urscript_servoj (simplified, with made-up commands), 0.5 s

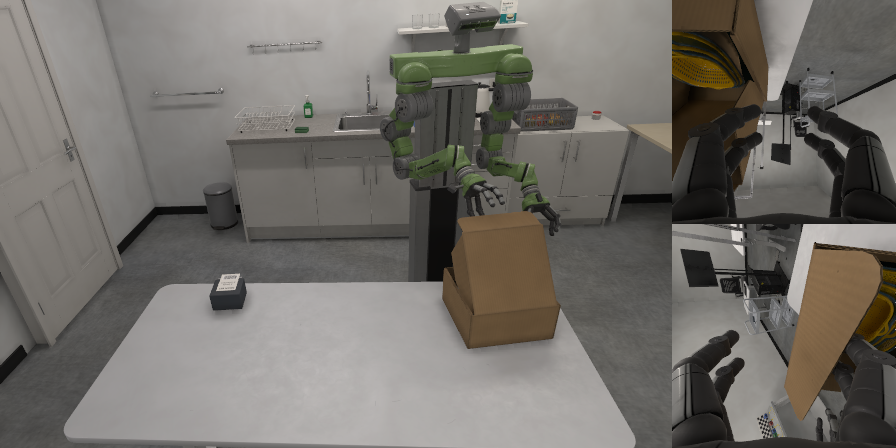R joints -22 -47 65 103 152 73 -13, 516 -55 406, 83 21 -52, -50 -13 -86, 100, tips 19 -58 147, 18 58 146, -18 57 147, -18 -58 147. L joints 1 -40 20 125 19 -61 -78, 455 195 267, 80 -2 -60, 4 100 1, 52, tips 18 34 147, 18 -34 147, -18 -34 146, -18 34 147. Torso joints 839. Base. Camera 1771 -675 1102, -88 7 -47, 12 99 -6
right: servoj([-0.3782, -0.8199, 1.1319, 1.7948, 2.6560, 1.2775, -0.2261])
right: rq_move(52)
right: set_thumb([0.019, -0.058, 0.147])
right: set_index([0.018, 0.058, 0.146])
right: set_middle([-0.018, 0.057, 0.147])
right: set_ring([-0.018, -0.058, 0.147])
left: servoj([0.0197, -0.6911, 0.3432, 2.1777, 0.3342, -1.0571, -1.3586])
left: rq_move(150)
left: set_thumb([0.018, 0.034, 0.147])
left: set_index([0.018, -0.034, 0.147])
left: set_middle([-0.018, -0.034, 0.146])
left: set_ring([-0.018, 0.034, 0.147])
set_torso([0.839])
set_base([0.000, 0.000, 0.0000])

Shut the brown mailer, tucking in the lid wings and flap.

right: servoj([-0.3769, -0.8194, 1.1317, 1.7942, 2.6580, 1.2767, -0.2278])
right: rq_move(53)
right: set_index([0.018, 0.058, 0.147])
right: set_middle([-0.018, 0.058, 0.147])
left: servoj([-0.2743, -0.6313, 0.4310, 2.1370, 0.1509, -1.2886, -0.9633])
left: rq_move(178)
left: set_thumb([0.018, 0.026, 0.147])
left: set_index([0.018, -0.026, 0.147])
left: set_middle([-0.018, -0.026, 0.146])
left: set_ring([-0.018, 0.025, 0.147])
set_base([0.000, 0.000, 0.0002])
